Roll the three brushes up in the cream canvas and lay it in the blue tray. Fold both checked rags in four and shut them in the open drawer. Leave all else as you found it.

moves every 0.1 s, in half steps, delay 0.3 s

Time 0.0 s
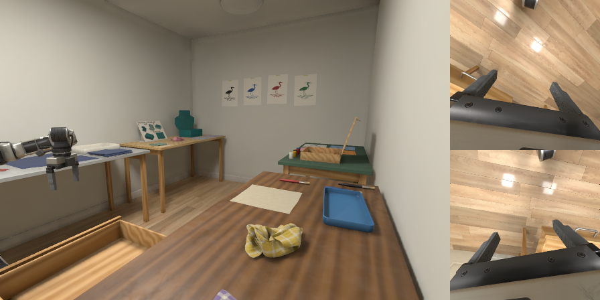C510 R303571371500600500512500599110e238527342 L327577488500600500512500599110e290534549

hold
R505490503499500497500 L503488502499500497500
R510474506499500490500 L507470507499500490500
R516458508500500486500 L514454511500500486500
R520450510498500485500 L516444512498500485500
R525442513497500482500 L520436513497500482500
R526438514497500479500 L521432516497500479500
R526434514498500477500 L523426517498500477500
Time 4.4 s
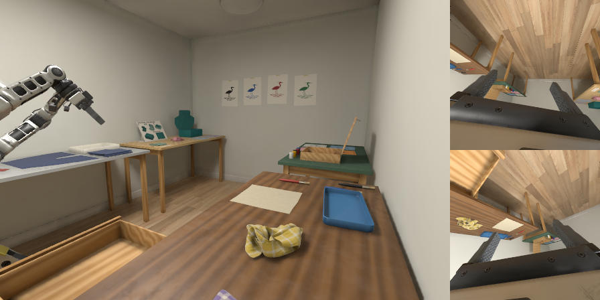C510 R376509487554577535445500584110e329506409 L314509590554577535445500583110e229512584

B511501541
R501500498 L501500498 B509500532
B506500522
R502500497 B503500512
R500500496 L502498497500502500500 B502500504
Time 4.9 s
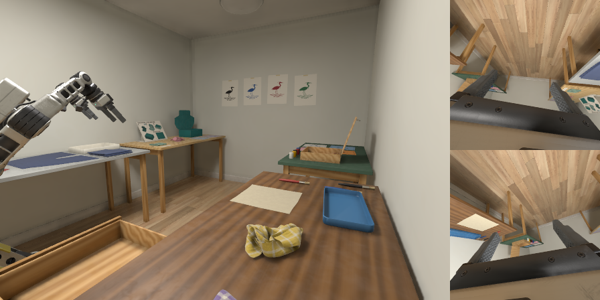C510 R376510522545577546429500571110e345506436 L294510610545577546429500570110e212512586

B506500500
B513500500
B521500500
B529500500
L501502503 B537500500
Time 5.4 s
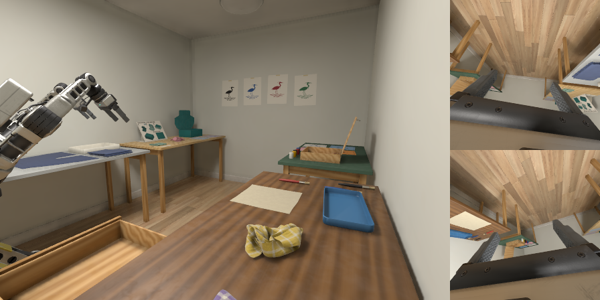C510 R375509529543576548426500567110e349507442 L290509613544576547426500568110e209511587

B543500500
B548500500
B554500500
B559500499
B562500499
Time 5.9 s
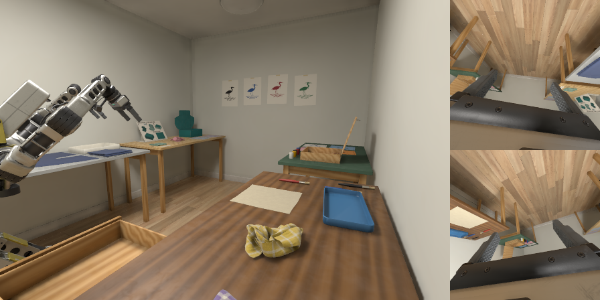C510 R387510542543576548426500567110e361507455 L302509626544577547426500568110e221512600

B565500500
B567500500
B569500500
B570500500
B569500500
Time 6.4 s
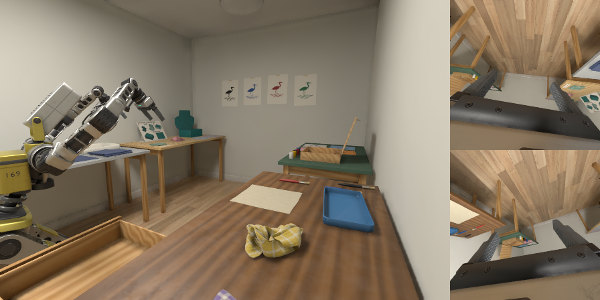C510 R409510566543576548426500567110e383507479 L324509651544577547426500568110e243512624

B567500499
B565500499
B563500500
B559500500
B554500500
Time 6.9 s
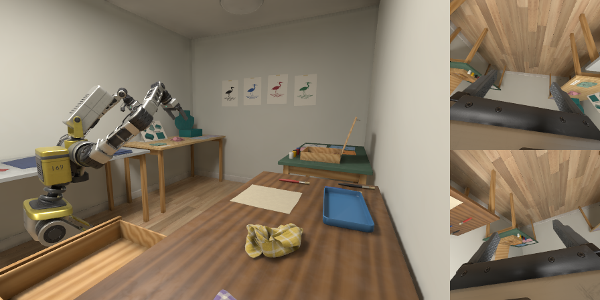C510 R436510594543577548426500568110e409507507 L351510679544577547427500568110e269512653

B549500500
B543500500
B536500499
B529500499
B522500500
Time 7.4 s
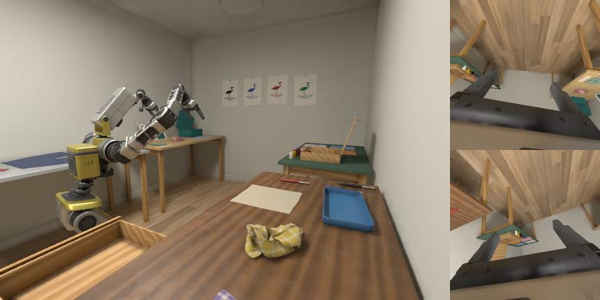C510 R457510618543577548426500568110e430507531 L372510703544577547427500568110e291512676

B515500500
hold
B503500498
B505500492
B509499483
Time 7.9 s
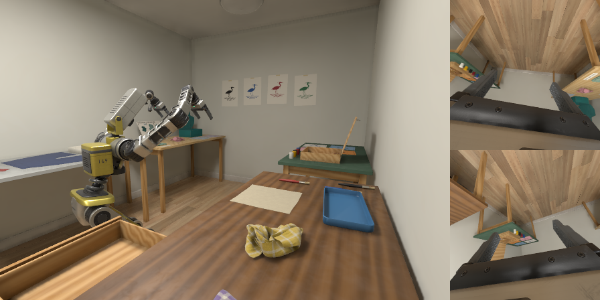C510 R468510629543577547426500568110e441507542 L383510714544577547427500568110e301512687

B514499475
R501500498 L504500498 B519500468
B523500461
B526499455
R502500497 B530498448
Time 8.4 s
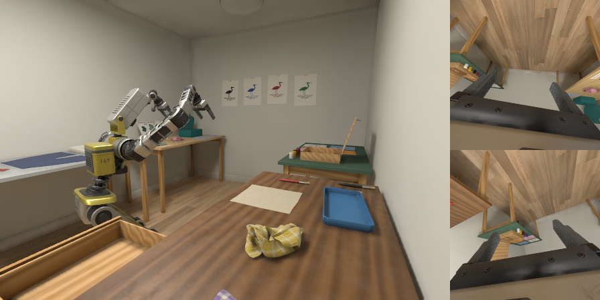C510 R473510624546576545430500571110e442507539 L392509714546577545430500571110e310512691

B533498442
B536498437
B539498433
L503500499 B541497428
R501502498500502500500 B543497425
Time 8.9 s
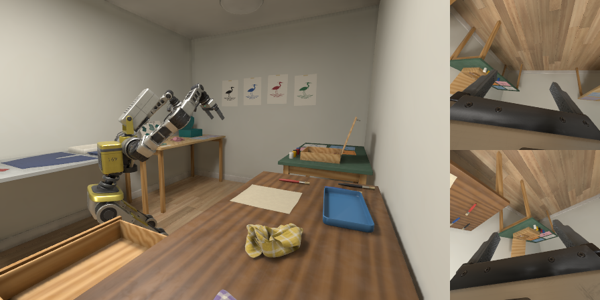C510 R490509608553576536444500583110e444507530 L428510710553577536444500583110e343511704

B544497422
R500500500 B545497420
B546496419
B546496419
B546496420
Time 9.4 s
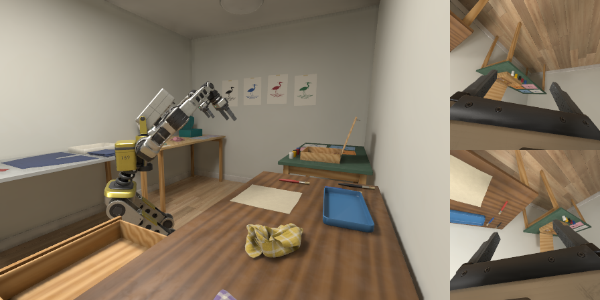C510 R511510577561576520470500595110e444507515 L479510693561577519470500595110e396511710

B545497421
B544497422
B543497425
B541497428
B538498432
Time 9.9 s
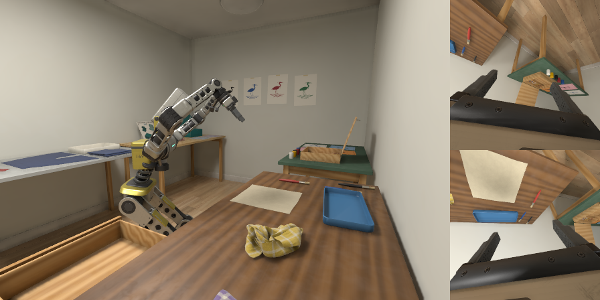C510 R522510538564576500501500600110e440507499 L528510658564577500501500600110e454511700

B536498437
B533498442
B530498448
L497498501 B526499454
R501500503 B522500461
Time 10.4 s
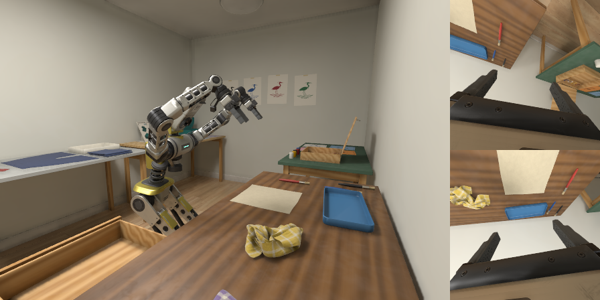C510 R521510502562576482528500596110e432507487 L560510616562577482528500596110e500511677

B518500468
L501500503 B514500476
B510500483
R501498503500498500500 L500500504 B505500491
B504500497
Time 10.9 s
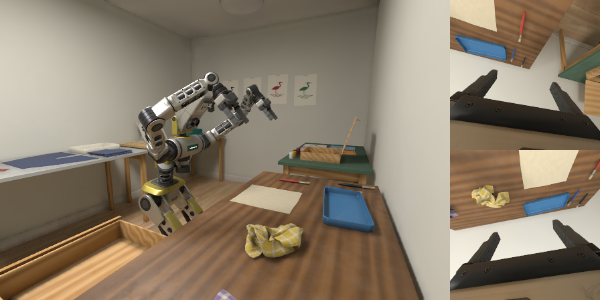C510 R516510481558576472544500590110e425507481 L573510586558577472543500590110e524511656

B512500500
B526500501
B540500501
B550500500
B556500500
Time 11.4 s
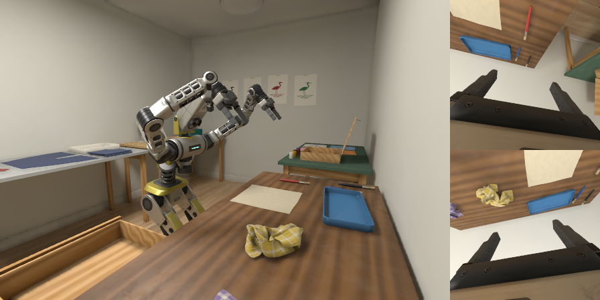C510 R516509476558576471546500589110e426507479 L576509580557576470547500589110e531512651

B559500500
B557500501
B551500501
B542500500
L497498501 B531500500
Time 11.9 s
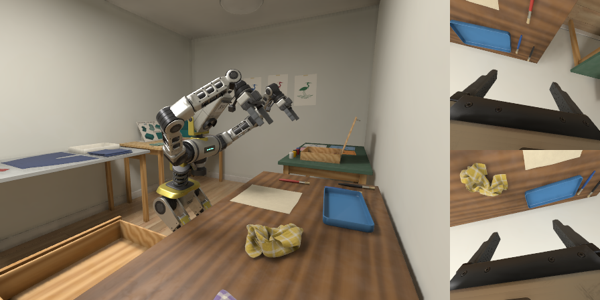C510 R541509463557576471546500589110e450507466 L601510567557577470546500589110e555512639

B517500500
hold
hold
hold
hold
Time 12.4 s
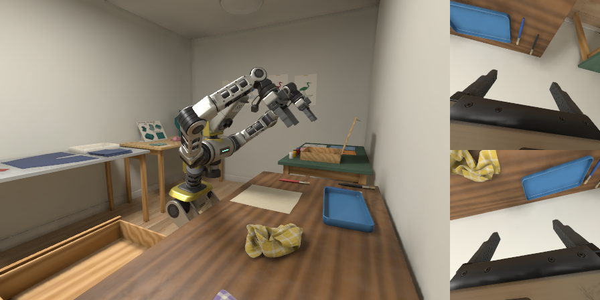C510 R561510453557577471546500589110e469507457 L620510558557577470546500589110e573512629

hold
hold
R485518509503500507500 L490522505503500507500
R468536520508500514500 L479544508508500514500
R458546525510500521500 L470558510512500519500
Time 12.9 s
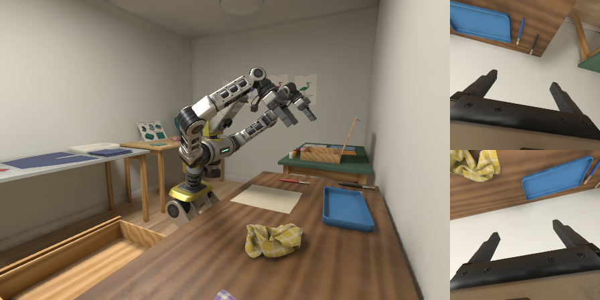C510 R560509454557576471546500589110e469507457 L619510558557577470546500589110e573512630

R451552528511500524500 L466566512512500522500
R446560532513502525500 L463572514512502526500
R443562535514502526500 L460576515513502527500
R440564535515500529500 L460580515515500529500e507520511
R440564535515500529500 L459580516515500529500
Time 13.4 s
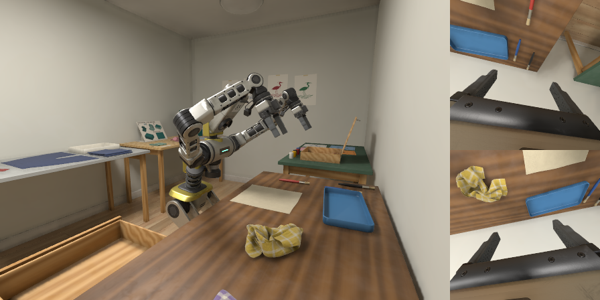C510 R550521460544587477546500589110e466509455 L613524561544587477546500589110e575515631

R440564535515500529500e484514492 L457578515513500527500
R441562536513500527500e484512492 L460576515513502527500e501514513
R445556534512502526500 L463570514514502526500e501508510
R447552531513502525500 L464564515512500522500e506518506
R455546526512500522500 L469558511510500521500e507520504
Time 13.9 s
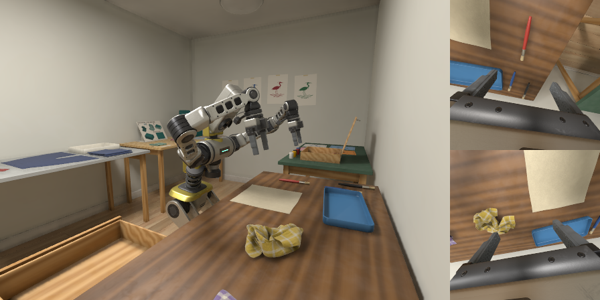C510 R533539470520598490547500588110e461514452 L601546565519598490547500588110e577522635

R464538522508500517500 L473546509508500517500
R480522513505500510500 L485526505505500510500
hold
hold
L500500500
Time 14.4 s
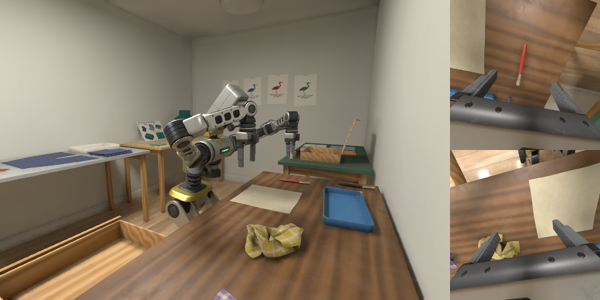C510 R521551478501600499548500588110e458518449 L592561568501600500547500588110e578526636

L501504498500500500460
L505518496500500500460
L508534491500500500460
L510548488500498500474
L510556488
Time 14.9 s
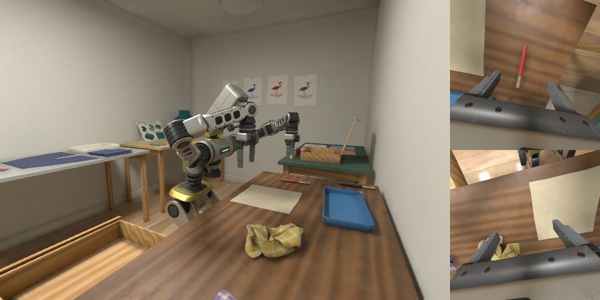C510 R521551478500600500548500588110e458518449 L593562568500600500548500588081e579527636

L510562488498498499500
L509566489498498499500
L510568492500498500500
L509568494500498500500e505518496
L505564496e504518498
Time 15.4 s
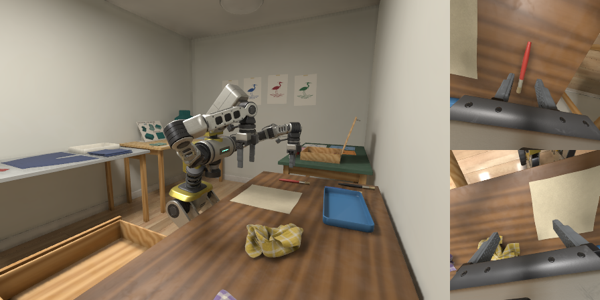C510 R521551478500600500548500588110e458518449 L595577565500600500546500589044e581532635

L502558497
L501554498
L502544501
L502524501
hold
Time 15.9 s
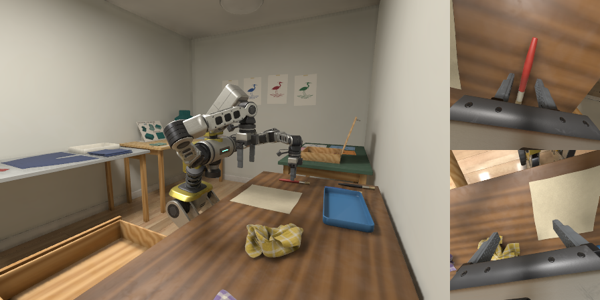C510 R521551478500600500548500588110e458518449 L597595563500600500545500589044e582539634

hold
L500502500500498500495
R500500500 L500498500
L500498500499500502495
hold
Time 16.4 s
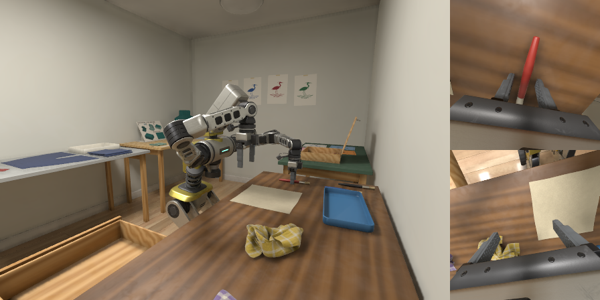C510 R521551478500600500547500588110e458518449 L597599564500600500545500589042e583542634

L500498500500500500495
hold
L500500500500500500495
hold
L500500500500500500495
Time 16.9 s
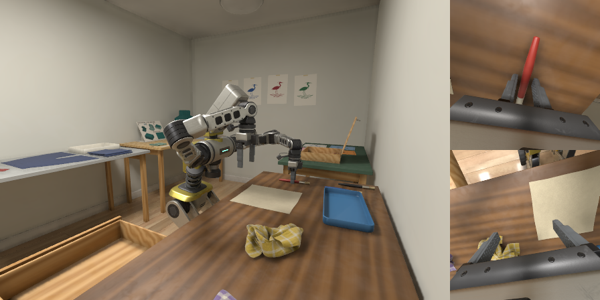C510 R521551478500600500547500588110e458518449 L597599564500600500545500589030e583542634

hold
L500500500500500500495
hold
L498496499500500500495
L495476497
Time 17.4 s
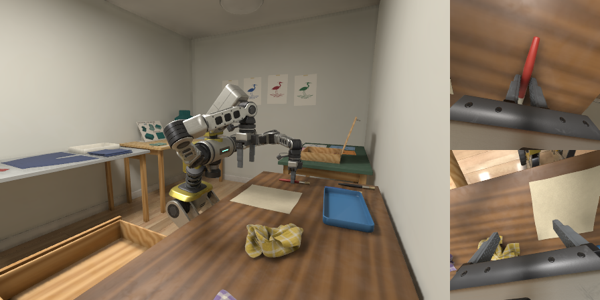C510 R521551478500600500548500588110e458518449 L597599564500600500545500589016e583542634

L493456493500500500495
L489456491
L484464488500500500504
L478480479
L473494471e503486476
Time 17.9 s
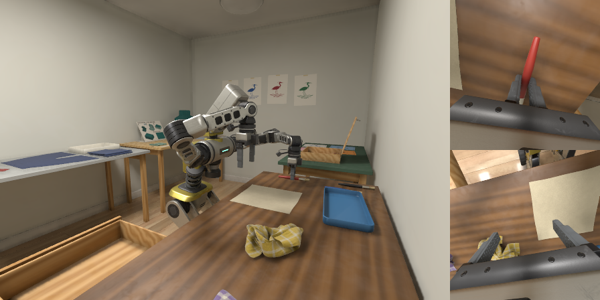C510 R521551478500600500548500588110e458518449 L596592563500600500545500589016e582540634

L464500463500502500500
L456500453
L448502443
L444502436
L440500431
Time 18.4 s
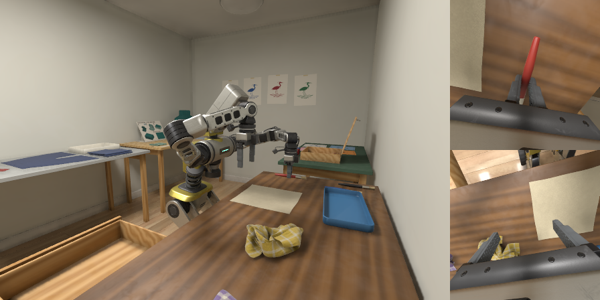C510 R521551478500600500547500588110e458518449 L588589555500600500545500589016e583536628

L439498428e496486424
L439500428e491486421
L441500429e488492421
L443500433e484494424
L449500439500502500500
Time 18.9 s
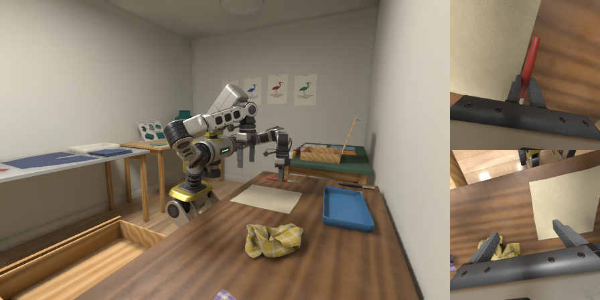C510 R521552478500600500548500588110e458518449 L571589537500600500545500589016e584534610

L455500448
L461502456
L470512465
L476524471
L482536477
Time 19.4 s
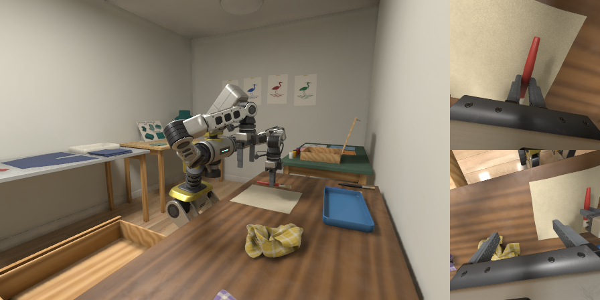C510 R521551478500600500548500588110e458518449 L557589520500600501546499589016e579532590

L485540483
L492526490
hold
hold
hold
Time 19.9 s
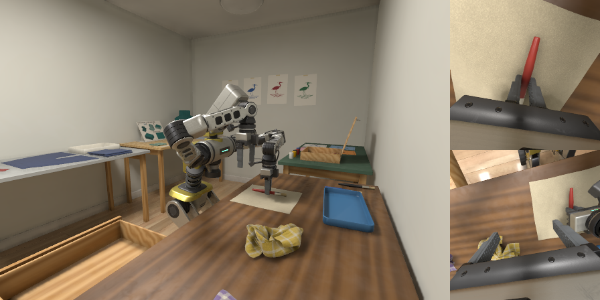C510 R521551478500600500547500588110e458518449 L551597513500600501546499589016e576536581

L499504502
L499506502499500502500
hold
hold
L500500500
hold
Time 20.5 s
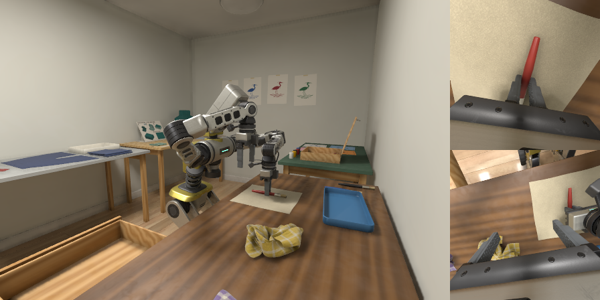C510 R521551478500600500548500588110e458518449 L551598513500600500546500589016e576537581

L500500500500500500517
hold
L500500500
hold
hold
hold
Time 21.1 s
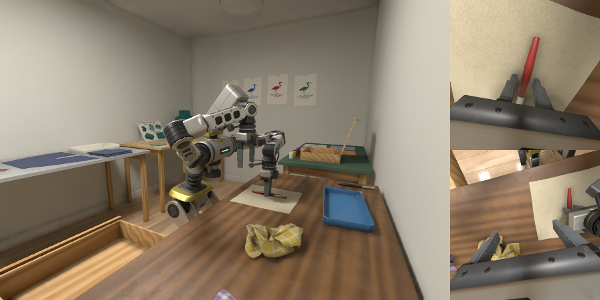C510 R521551478500600500548500588110e458518449 L551598513499600500546500589033e576537581

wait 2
L502478501500500500505
L503454499
L503446499501500498500e492464502
L504452500
L512464503498500496500
L522472507497502493500
L535476513495502492500
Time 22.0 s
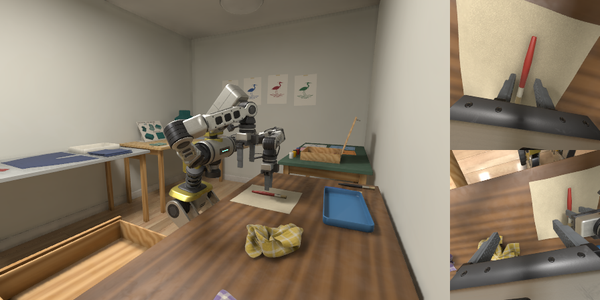C510 R521551478500600500548500588110e458518449 L552589513500600500546500589038e575533581

L548480518495502492500
L562480525495504490500
L575480531495502490500
L587484534496502491500
L595486537495504490500
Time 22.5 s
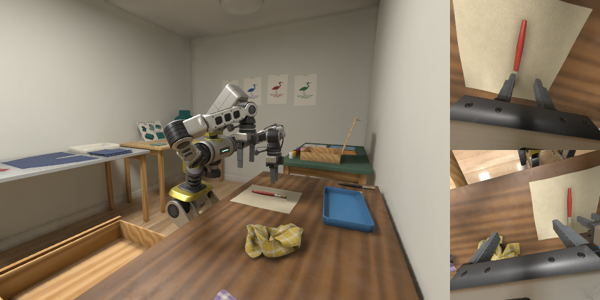C510 R521551478500600500547500588110e458518449 L561582517506600496548500588038e577529587

L600488537495502490500e512500555
L602490534495502490500e508500550
L600494528495504490500
L594496524495504490500
L586500517495502490500
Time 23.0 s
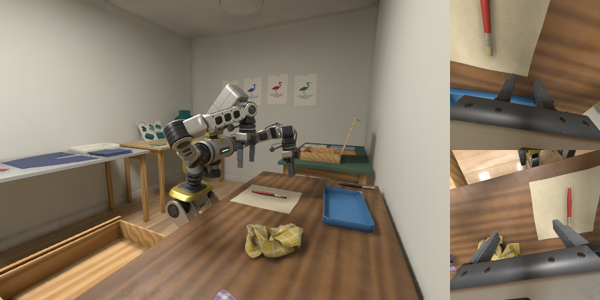C510 R521551478500600500547500588110e458518449 L587577526516598491550500587038e581528602

L582502509495502492500
L579506505495502492500
L578510504495502492500
L574514502495502492500e503510492
L572516498495502492500
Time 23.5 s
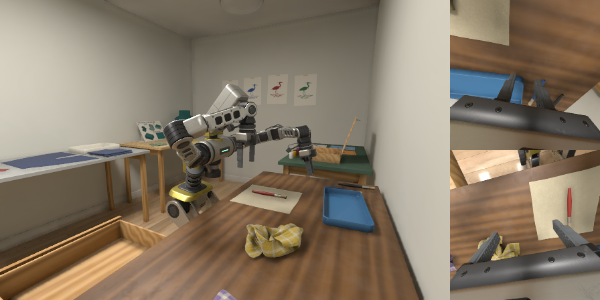C510 R521551478500600500548500588110e458518449 L612577531523596485553500585038e583531609

L569518496497502493500
L567520495497502493500
L563520495497502493500
L556518493496502495500
L550518492496502495500
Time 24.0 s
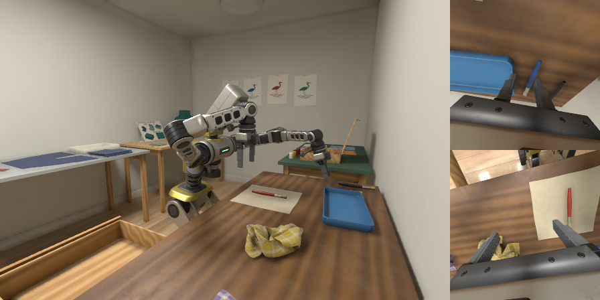C510 R521551478500600500547500588110e458518449 L632581531529594481555500584038e584536606

L545516493
L527510496499500497500
hold
L500500500
hold
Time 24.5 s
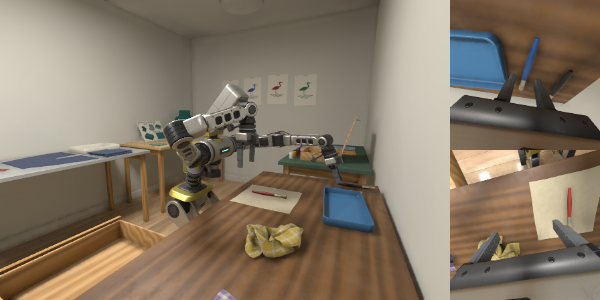C510 R521551478500600500548500588110e458518449 L646586529532592478556500583038e583541597

L500502500
L500512500
L503526499
L504534498
L504536498498498499500
L503536499
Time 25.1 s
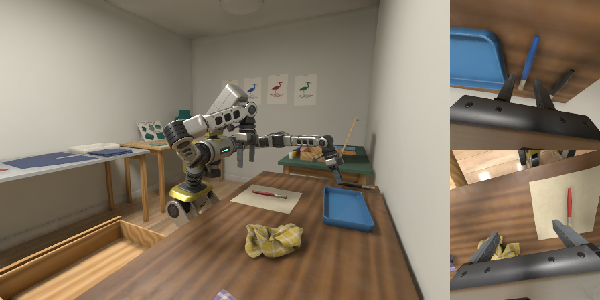C510 R521551478500600500548500588110e458518449 L646587529532592478556500583038e583542596

L503530499
L501516498e498502499
Le499494497
L500498500
hold
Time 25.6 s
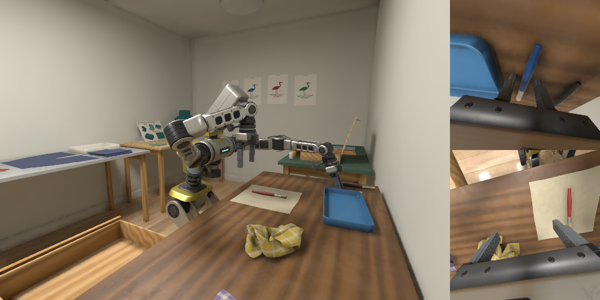C510 R521551478500600500548500588110e458518449 L647597528533592478555500584038e583547596

hold
hold
L500500500500500500495
hold
hold
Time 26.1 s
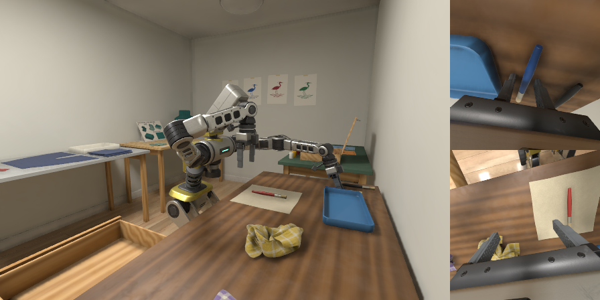C510 R521551478500600500547500588110e458518449 L647597528533592478555500584038e583546596

L500500500500500500495
hold
L500500500500500500495
hold
L500500500500500500495
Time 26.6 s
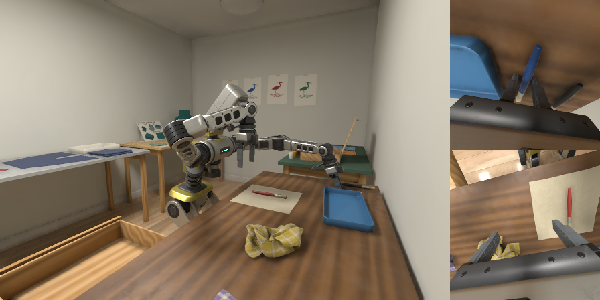C510 R521551478500600500548500588110e458518449 L647597528533592478555500584028e583546596

hold
L500500500500500500495
hold
L500500500500500500495
hold
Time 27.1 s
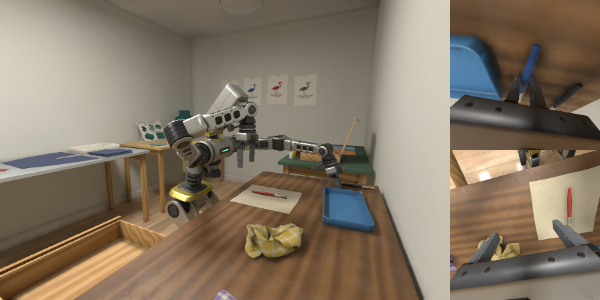C510 R521551478500600500548500588110e458518449 L647597528533592478555500584016e583546596

L498500499500500500495
hold
L500500500
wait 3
L497476501
L496452502
L492442505
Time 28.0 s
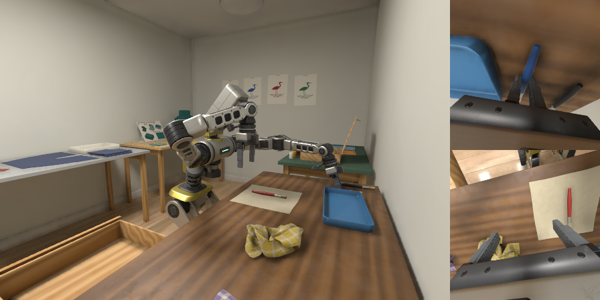C510 R521551478500600500548500588110e458518449 L647597528533592478555500584016e583546596

L487450506502500501500
L481466507
L472480506
L457488504500498500500
L442490501500496500500e502480537
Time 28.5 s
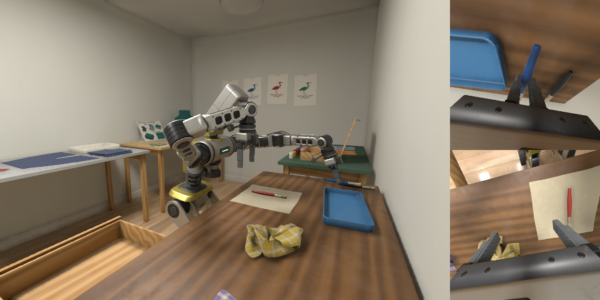C510 R521551478500600500548500588110e458518449 L645586529533592479555500584016e583541598

L427492499e500478538
L414492497499498502500e500480533
L403494495501498503500
L398494492502498501500
L399496491500498500500
